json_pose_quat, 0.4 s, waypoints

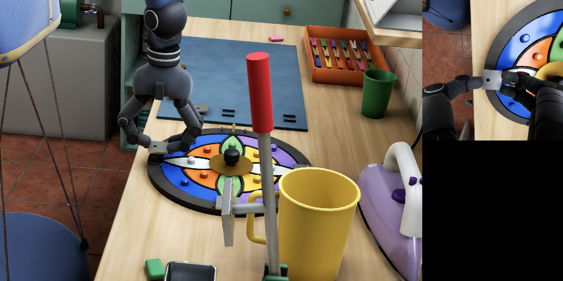R 588 -413 880, 0 0 -100, 99 13 0, 31, tips 0 -29 159, 15 25 160, -15 25 160. Base. Camera 869 -1579 1522, -14 88 -46, 98 19 7
{"arm": {"position": [0.588, -0.413, 0.880], "rotation": [0.000, -0.661, -0.750, 0.003], "gripper": 0.031, "thumb": [0.000, -0.029, 0.159], "index": [0.015, 0.025, 0.160], "middle": [-0.015, 0.025, 0.160]}, "base": [0.000, 0.000, 0.000]}

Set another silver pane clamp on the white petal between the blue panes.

{"arm": {"position": [0.589, -0.414, 0.873], "rotation": [0.001, -0.659, -0.752, 0.001], "gripper": 0.016, "thumb": [0.000, -0.022, 0.156], "index": [0.015, 0.020, 0.158], "middle": [-0.015, 0.019, 0.158]}}
